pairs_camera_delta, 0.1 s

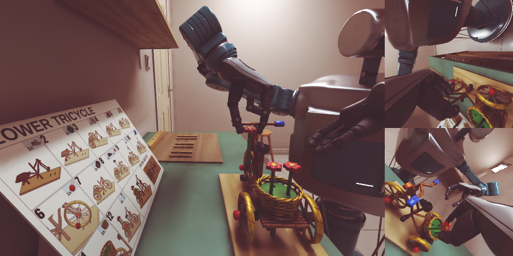R 118 -2 368, -2 100 -1, 99 2 -13, 12, tips 16 28 125, 15 65 126, 6 45 63. L 259 39 358, -75 65 16, -23 -3 -97, 30, tips 15 -25 124, 21 -69 125, 4 -69 125. Base. Camera 1121, -1 -97 -25

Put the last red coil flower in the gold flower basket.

R: position x=+33 y=+6 z=-24 rotation rx=-3.6 ry=-4.0 rz=-0.5 grip=-12 thumb thumb_x=+0 thumb_y=+10 thumb_z=-2 index index_x=+1 index_y=-9 index_z=-2 middle middle_x=+0 middle_y=-1 middle_z=+0 | L: position x=+0 y=+0 z=+0 grip=+1 thumb thumb_x=+0 thumb_y=+0 thumb_z=+0 index index_x=+0 index_y=+0 index_z=+0 middle middle_x=+0 middle_y=+0 middle_z=+0 | base forward=+0 left=+0 turn_left=+0.0
